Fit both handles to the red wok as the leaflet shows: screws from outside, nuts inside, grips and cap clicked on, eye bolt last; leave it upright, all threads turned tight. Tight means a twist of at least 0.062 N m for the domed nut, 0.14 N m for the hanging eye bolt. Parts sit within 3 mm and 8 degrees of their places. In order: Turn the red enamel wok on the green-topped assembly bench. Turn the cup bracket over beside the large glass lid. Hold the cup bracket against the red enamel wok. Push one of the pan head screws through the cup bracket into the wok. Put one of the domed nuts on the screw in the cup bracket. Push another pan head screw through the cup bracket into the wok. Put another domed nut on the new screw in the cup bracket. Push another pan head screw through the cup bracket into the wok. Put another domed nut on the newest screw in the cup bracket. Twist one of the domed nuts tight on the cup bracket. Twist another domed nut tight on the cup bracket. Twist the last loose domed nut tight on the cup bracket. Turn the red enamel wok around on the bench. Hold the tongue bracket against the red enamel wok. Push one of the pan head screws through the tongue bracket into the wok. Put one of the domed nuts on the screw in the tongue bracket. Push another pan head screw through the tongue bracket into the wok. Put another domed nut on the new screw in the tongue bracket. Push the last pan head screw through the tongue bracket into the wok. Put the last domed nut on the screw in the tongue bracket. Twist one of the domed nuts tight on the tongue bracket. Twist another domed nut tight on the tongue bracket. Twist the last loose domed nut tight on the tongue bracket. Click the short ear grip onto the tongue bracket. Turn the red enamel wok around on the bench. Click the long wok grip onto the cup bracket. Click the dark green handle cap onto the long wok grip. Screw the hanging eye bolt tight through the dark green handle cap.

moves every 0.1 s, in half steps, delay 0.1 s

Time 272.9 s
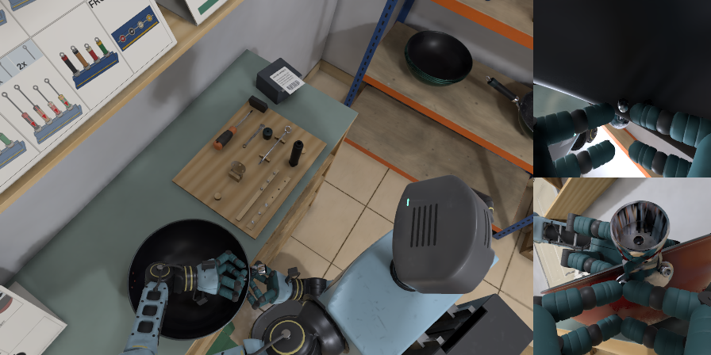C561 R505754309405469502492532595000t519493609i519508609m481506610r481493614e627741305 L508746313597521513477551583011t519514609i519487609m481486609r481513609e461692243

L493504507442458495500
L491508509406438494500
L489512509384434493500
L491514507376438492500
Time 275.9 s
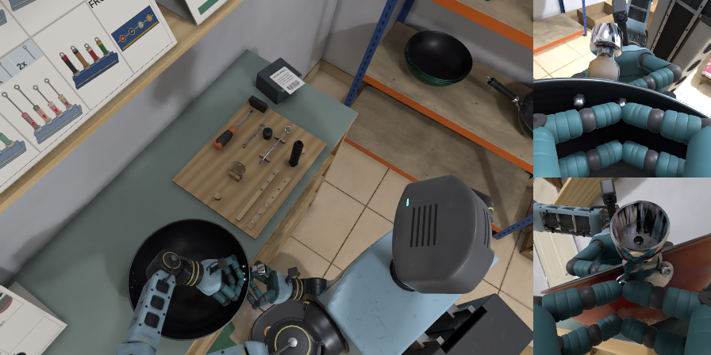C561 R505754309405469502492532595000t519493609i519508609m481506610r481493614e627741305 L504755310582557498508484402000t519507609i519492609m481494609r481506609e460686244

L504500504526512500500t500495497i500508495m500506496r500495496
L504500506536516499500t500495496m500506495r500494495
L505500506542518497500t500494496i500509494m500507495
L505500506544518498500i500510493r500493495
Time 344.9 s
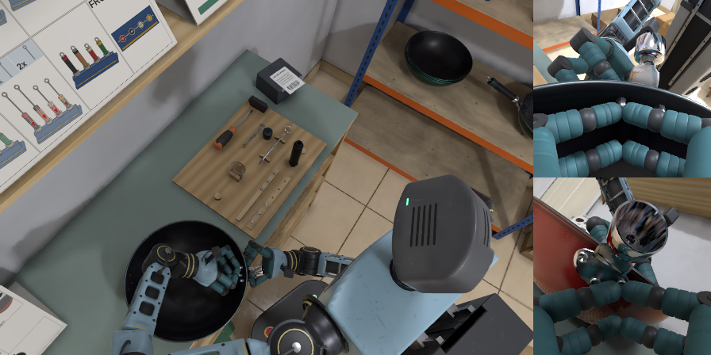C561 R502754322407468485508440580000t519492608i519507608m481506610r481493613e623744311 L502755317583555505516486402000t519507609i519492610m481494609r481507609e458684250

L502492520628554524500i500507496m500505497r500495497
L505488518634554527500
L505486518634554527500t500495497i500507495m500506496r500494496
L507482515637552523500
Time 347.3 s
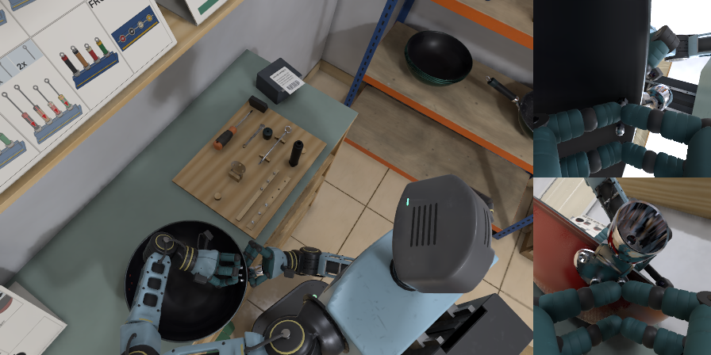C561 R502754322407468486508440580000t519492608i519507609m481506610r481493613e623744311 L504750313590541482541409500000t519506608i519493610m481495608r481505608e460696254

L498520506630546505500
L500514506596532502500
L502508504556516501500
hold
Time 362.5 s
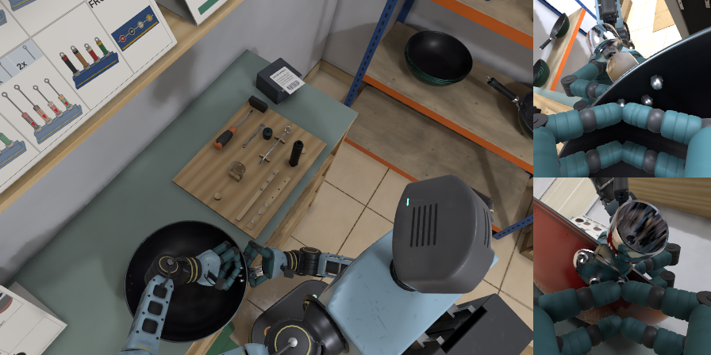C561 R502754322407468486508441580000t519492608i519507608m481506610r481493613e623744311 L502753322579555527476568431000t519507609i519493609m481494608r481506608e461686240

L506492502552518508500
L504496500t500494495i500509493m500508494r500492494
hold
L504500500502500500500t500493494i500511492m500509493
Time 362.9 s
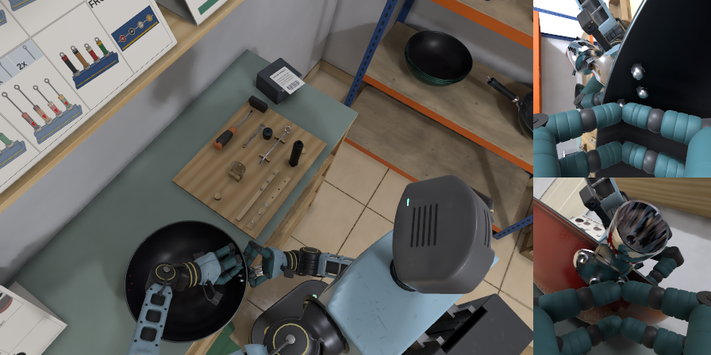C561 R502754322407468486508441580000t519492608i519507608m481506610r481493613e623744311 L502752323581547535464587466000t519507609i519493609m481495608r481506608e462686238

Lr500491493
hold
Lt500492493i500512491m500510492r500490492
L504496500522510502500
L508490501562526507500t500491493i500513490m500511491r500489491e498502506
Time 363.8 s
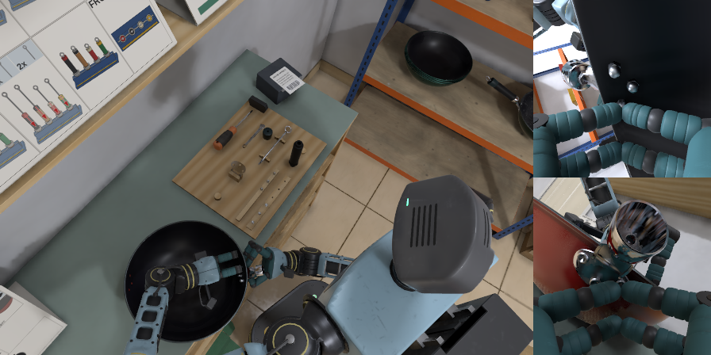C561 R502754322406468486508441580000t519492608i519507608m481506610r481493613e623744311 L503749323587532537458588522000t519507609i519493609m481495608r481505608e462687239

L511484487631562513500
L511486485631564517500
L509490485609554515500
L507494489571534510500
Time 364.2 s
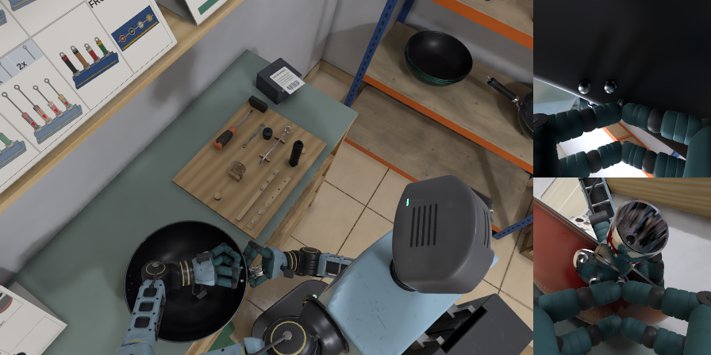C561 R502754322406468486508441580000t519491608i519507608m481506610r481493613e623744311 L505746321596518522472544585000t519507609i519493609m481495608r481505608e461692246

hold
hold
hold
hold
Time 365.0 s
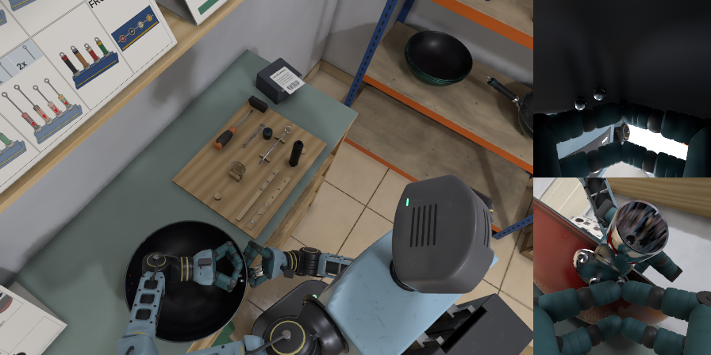C561 R502754322406468486508441580000t519491608i519507608m481506610r481493613e623744311 L506746318598518510490499600000t519507609i519493610m481495608r481505608e460694249

L502508480626560510500
L500510480626566506500
L497514484626566506500
L497514488618562508500t500493496m500513489
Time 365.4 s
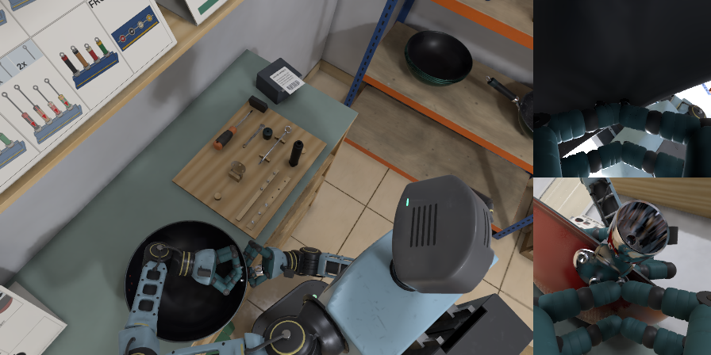C561 R502754322406468486508441580000t519492608i519507608m481506610r481493613e623744311 L505747315597523494519443580000t519504606i519494609m481495608r481505608e460696253

L498510494586544505500t500494496i500513488
L500504496550526504500i500514488
L504502498520510502500t500493496
hold
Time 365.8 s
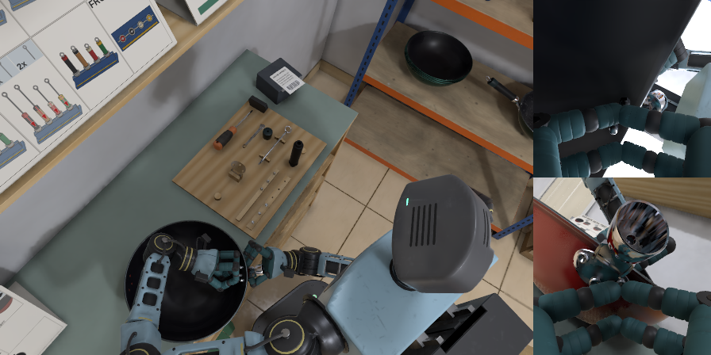C561 R502754322407468486508441580000t519492608i519507608m481506610r481493613e623744311 L504749313593533482537413531000t519504606i519494609m481495608r481505608e460697255

L504498500i500514487
hold
Lt500495496i500513488m500511490r500489490
Lt500501500i500505494m500504496r500496496
Lt500508502i500496499m500495500r500506500
Lt500510503i500492500m500491501r500509501
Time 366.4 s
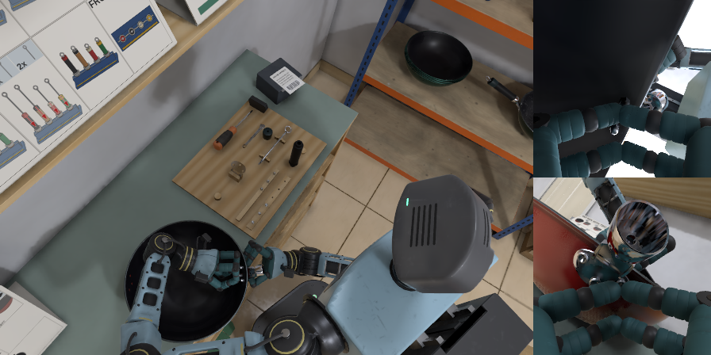C561 R502754322407467486508441580000t519492608i519507608m481506610r481493613e623744311 L504749313593534482538412530000t519505606i519494609m481494608r481506608e460697255

hold
hold
hold
hold
hold
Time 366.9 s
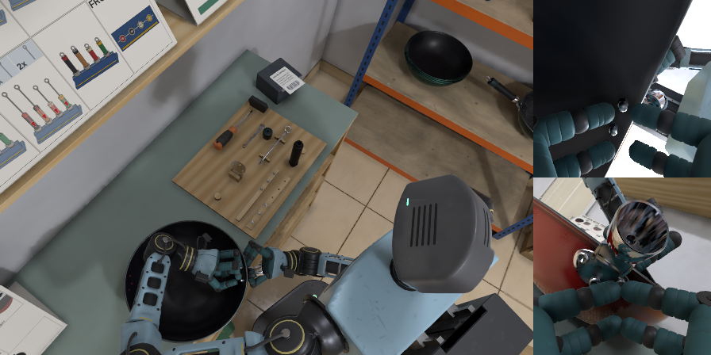C561 R502754322407468486508441580000t519492608i519507608m481506610r481493613e623744311 L505749313592534482538412530011t519514609i519487609m481486609r481514609e460697255

hold
L502496500482492499500
L502490502448476496500e498494504
L504486506414458493500
L505484510392444495500
L507486515382436494500
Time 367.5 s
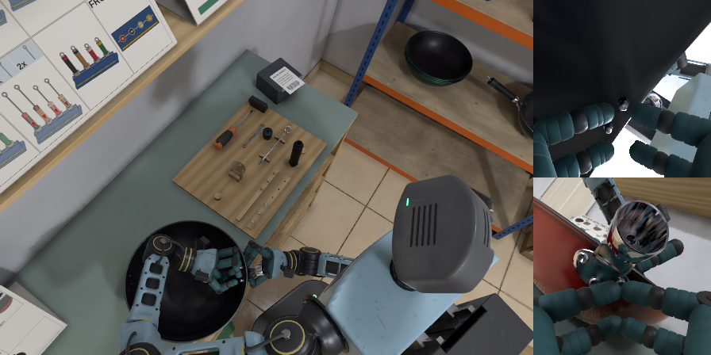C561 R502754322407468486508441580000t519492608i519507608m481506610r481493613e623744311 L505748313594530484534417545012t519514609i519486609m481486609r481514609e460697255

L507488517376436494500
L505490518372438490500
L502494520371442484500
L498498522371444480500
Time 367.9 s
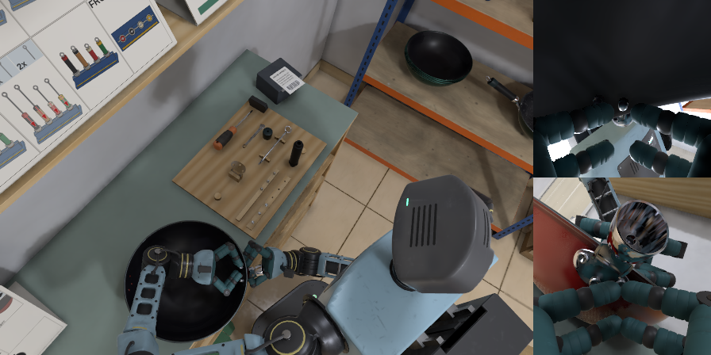C561 R502754322407468486508441580000t519492608i519507608m481506610r481493613e623744311 L505746317598520503503472596012t519514609i519486609m481486609r481514609e460695250

L496502520371442478500
L495506518373438478500e505478466
L495510516373436480500e505470460
L493512513371434484500
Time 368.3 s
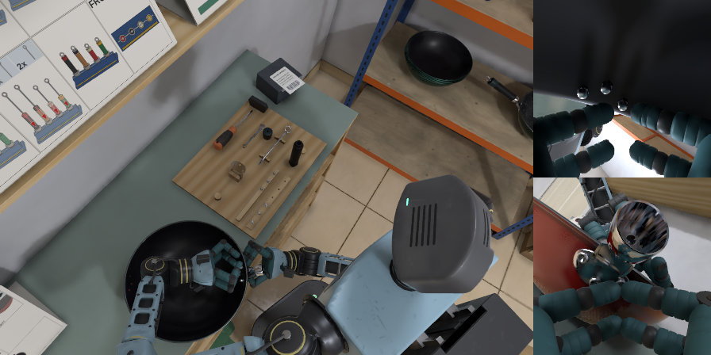C561 R502754322407468486508441580000t519492608i519507608m481506610r481493613e623744311 L505746320597517519476534591012t519514609i519486609m481486609r481514609e461693246

L493516511369436485500
L493516507369438487500
L494518504368440489500
L494518498366444489500
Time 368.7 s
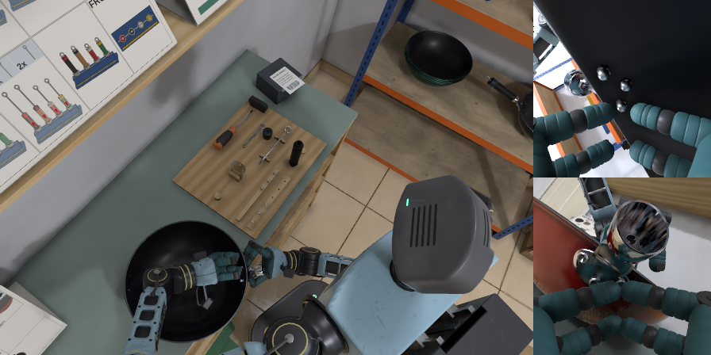C561 R502754322407468486508441580000t519492608i519507608m481506610r481493613e623744311 L503748323589529536459585534012t519514609i519486609m481486609r481514609e462688240

L494518496367446487500
L497516492365446483500
L497516488367448481500
L499514484367446477500
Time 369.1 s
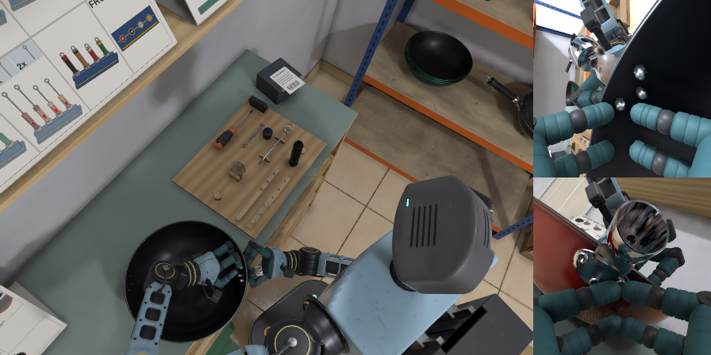C561 R502754322407468486508441580000t519492608i519507608m481506610r481493613e623744311 L502752322580550533466583456012t519514609i519486609m481486609r481514609e462686239

L501512482369446477500e484490545
L506508480370446475500e486494545
L508504479372446476500e486490551
L508502481391456479500e491498539
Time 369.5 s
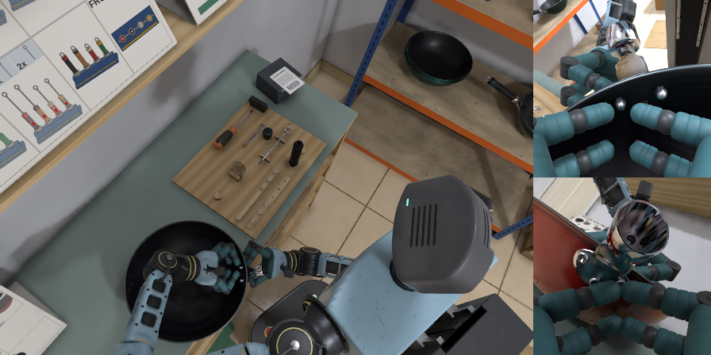C561 R502754322406468486508441580000t519492608i519507608m481506610r481493613e623744311 L501755319580558516496533406012t519514609i519486609m481486609r481514609e460685245

L507500487431472486500e494498526
L504500494466486495500
hold
hold
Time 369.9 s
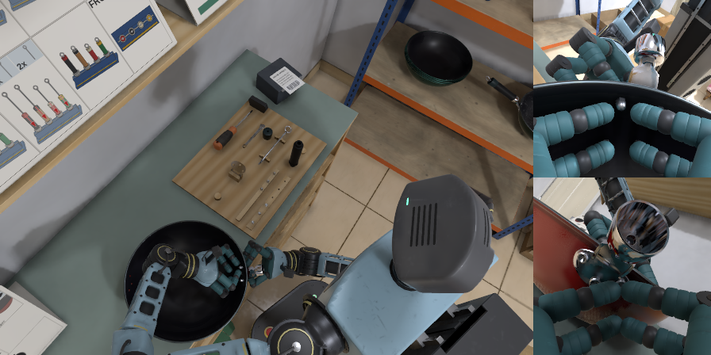C561 R502754322406468486508441580000t519492608i519507608m481506610r481493613e623744311 L502755317584554504519477405012t519514609i519486609m481486609r481514609e458684250

L504498500500500500500
Lt500495500i500505500m500505500r500495500
hold
L502498500500502498500t500495500i500505500m500505500
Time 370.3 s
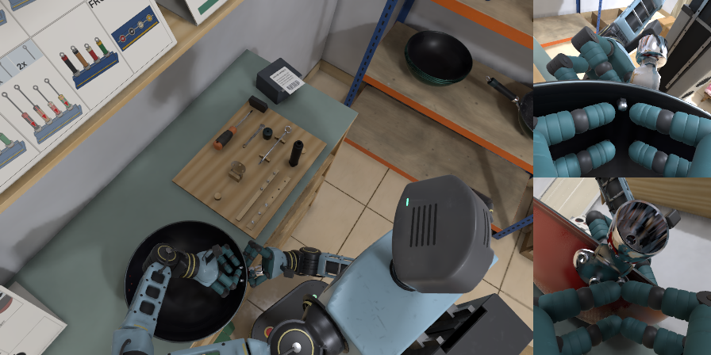C561 R502754322406468486508441580000t519492608i519507608m481506610r481493613e623744311 L502755317584554504520475405010t519513609i519487609m481486609r481513609e458684250

Lt500495500i500505500m500505500r500495500
Lt500495500i500505500m500505500r500495500
Li500505500m500505500r500495500
L504500500506502502500t500498498i500503498m500502498r500498498
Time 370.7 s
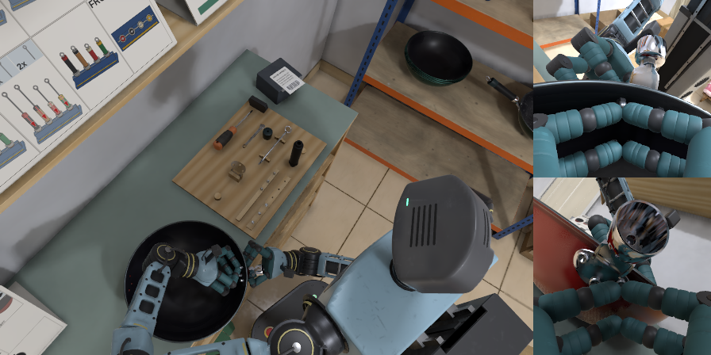C561 R502754322406468486508441580000t519492608i519507608m481506610r481493613e623744311 L502755317585553503519475405000t519507610i519492610m481493609r481507609e458684251

L504500506536514507500t500495494i500509492m500507493r500493493
L503500510569528514500t500491491i500513487m500512488r500488488
L503498516597540520500t500490491i500514487m500513488
L503494516611544523500r500488490
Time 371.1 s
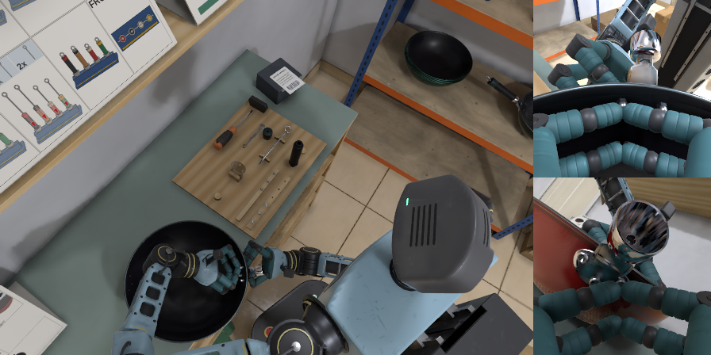C561 R502754322407468486508441580000t519492608i519507608m481506610r481493613e623744311 L502755318583555507511497401000t519507609i519493609m481495607r481505607e459684249

L503492516614546523500i500514488m500512490
L503490516609544523500
L503492510579532516500
L504496506545518510500
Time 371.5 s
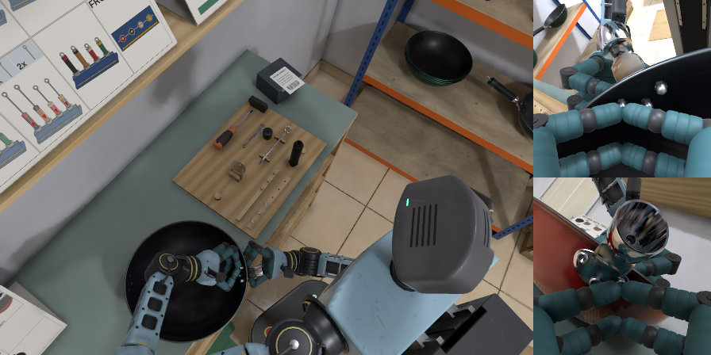C561 R502754322407468486508441580000t519492608i519507608m481506610r481493613e623744311 L502754321579557522484554417000t519507609i519493609m481495607r481505607e460685243

L504498502
hold
hold
Lt500491494i500515486
L506496500522508504500
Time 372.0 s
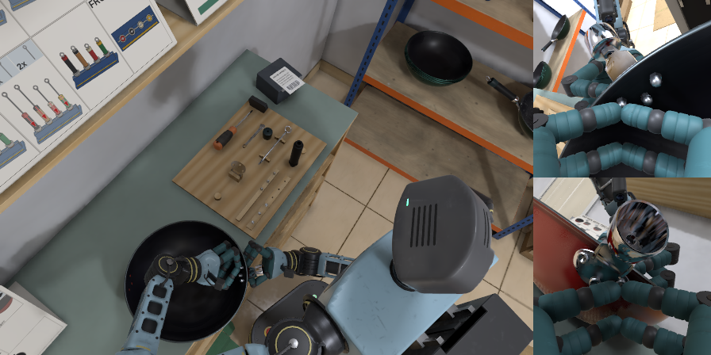C561 R502754322407467486508441580000t519492608i519507608m481506610r481493613e623744311 L502754322579556525479564426000t519506608i519493609m481495607r481505607e461685241

L508492505561524509500
L509486507599538514500
L509482507623546514500
L512480505631550515500
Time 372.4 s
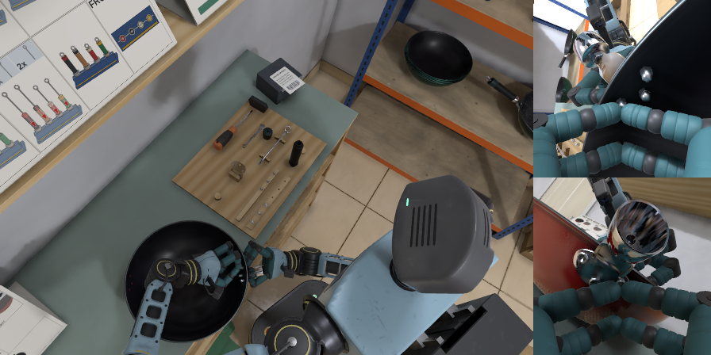C561 R502754322407467486508441580000t519492608i519507608m481506610r481493613e623744311 L502753322580551531470579446000t519506608i519493609m481495607r481505607e462686240

L512482501635552513500t500494496i500512490m500510492r500490492
L510482497636556511500t500496498i500509493m500508494r500493495e494520524
L510482495636558511500t500498500i500507496m500505497r500495498e491526537
L510486495612550509500t500500501i500504498m500502499r500498499e491522539
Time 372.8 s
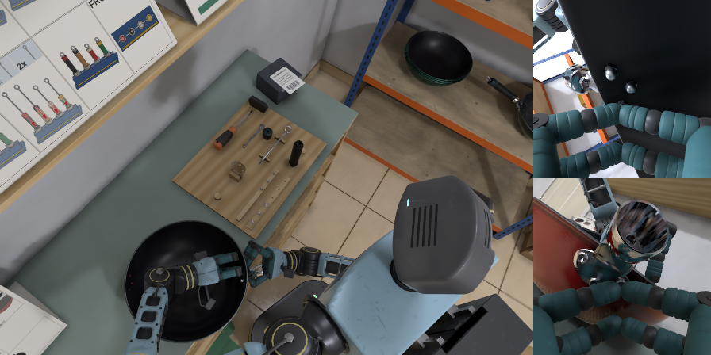C561 R502754322407468486508441580000t519492608i519507608m481506610r481493613e623744311 L504748323589529536459586531000t519504606i519494608m481495607r481505607e462688240

L508490497574532506500r500498499
hold
Lt500499500r500497498
hold
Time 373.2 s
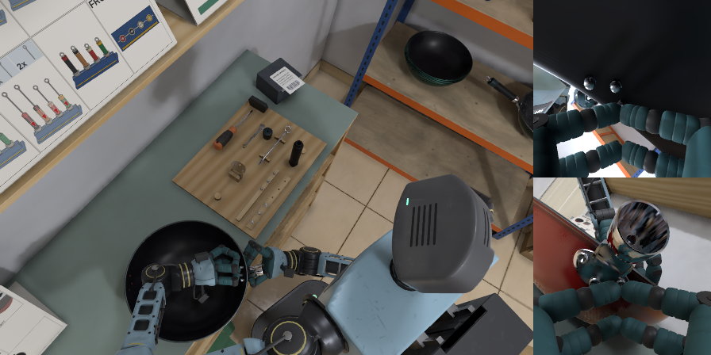C561 R502754322407467486508441580000t519492608i519507608m481506610r481493613e623744311 L504747322594519529465564569000t519505607i519493609m481494608r481506608e461691244

Lm500504498
Rt500502499i500496498r500501501 Lr500496498
Rt500501499i500499499m500499499r500501500 Lt500501501i500502498m500501499r500499499
Rt500499500i500501500m500501500r500499500 Lt500506502i500497499m500496500r500504500
Rt500497500i500504500m500504500r500497499 Lt500509502i500493500m500492500r500507501
Rt500494500i500506500m500506500r500495498 Lr500507501
Rt500492501i500507501m500508500r500492497
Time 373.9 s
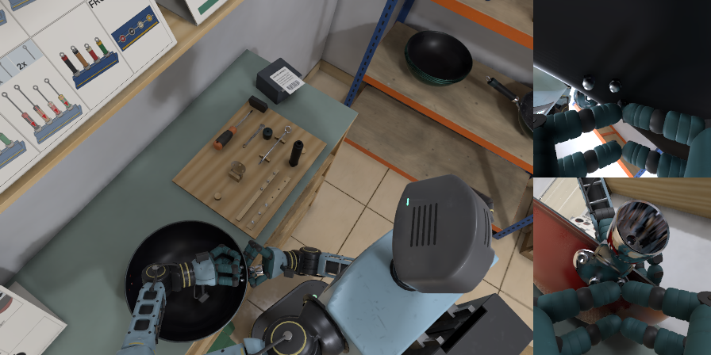C561 R502754322407467486508441580001t519491608i519508608m481507610r481492614e622743311 L505747322594519529466563569003t519510609i519491609m481491609r481509608e461691245

Rt500497501i500504501m500506500r500494497
Rm500504499r500497497
hold
Rm500500499r500501498
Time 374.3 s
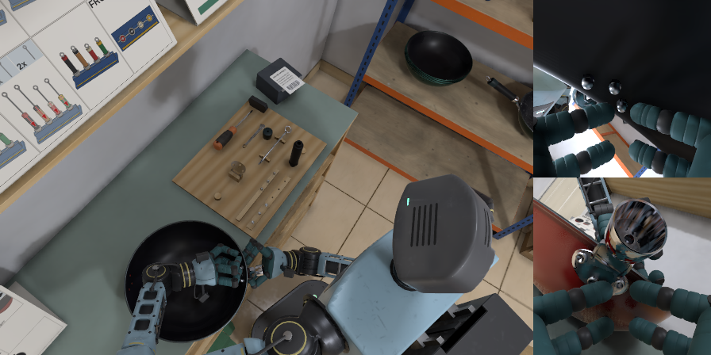C561 R502754322406468486508441580012t519486609i519514609m481514610r481485611e622743311 L505747322594519529466563569011t519514609i519486609m481486609r481514609e461691245

hold
Rt500500501
hold
hold
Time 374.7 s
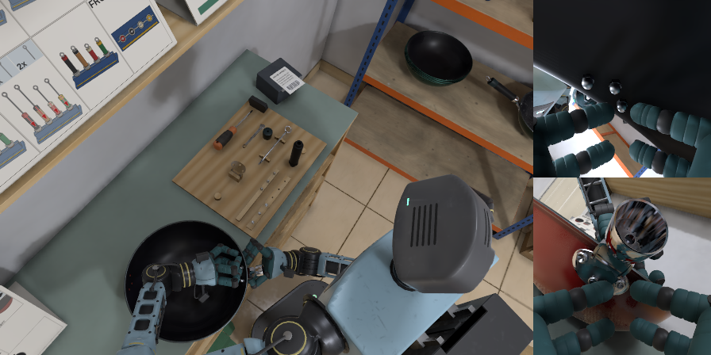C561 R502754322406468486508441580011t519486609i519514609m481514609r481486609e623743311 L505747322594519529466563569011t519514609i519486609m481486609r481514609e461691245

hold
hold
Rt500499500
hold
hold
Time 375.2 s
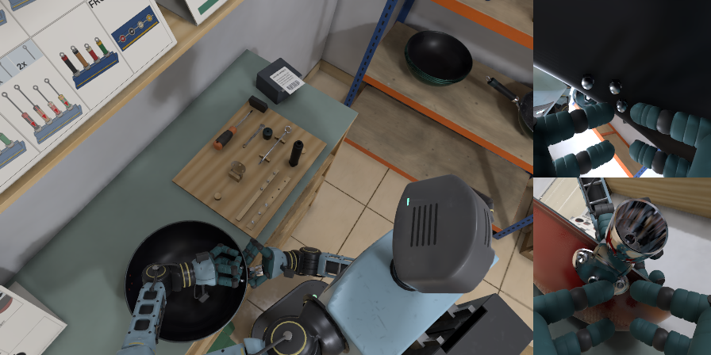C561 R502754322406468486508441580011t519486609i519514609m481514609r481486609e623743311 L505747322594519529466563569011t519514609i519486609m481486609r481514609e461691245

hold
R504500498t500505500i500495500m500495500r500505500
hold
Rt500505500i500495500m500495500r500505500
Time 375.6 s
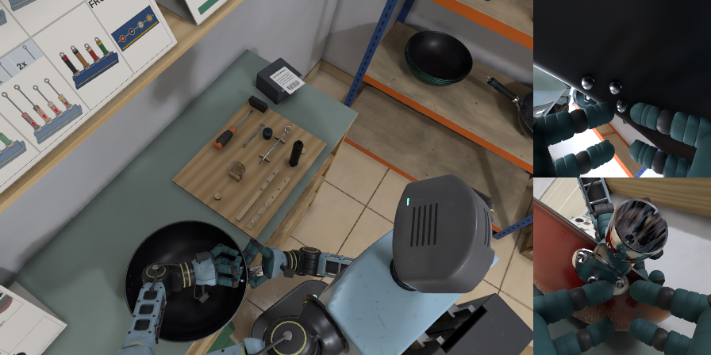C561 R502754322406468486508441580010t519487609i519513609m481513609r481487609e623743311 L505747322594519529466563569011t519514609i519486609m481486609r481514609e461691245

Rt500505500i500495500m500495500r500505500
Rt500501500i500495500m500495500r500505500
Ri500499500m500499500r500501500
R502498498t500503498i500495497m500496497r500504497
